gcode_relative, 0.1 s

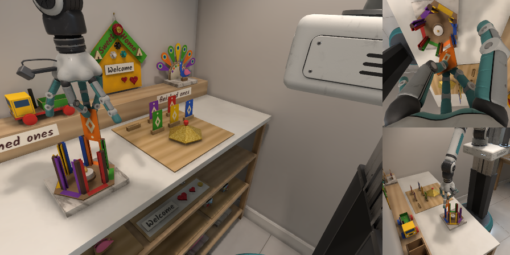R 613 178 205, -2 -7 -100, 33 -94 6, 1, tips 0 -7 147, 89 -29 145, 7 7 147, -5 7 148, -100 -33 140. Base. Camera 138 480 435, 43 -78 -46, -86 -51 6

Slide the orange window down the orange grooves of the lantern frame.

G91 G1 X0.2 Y-0.2 Z-4.0 A0.0 B0.0 C0.0 S0.0
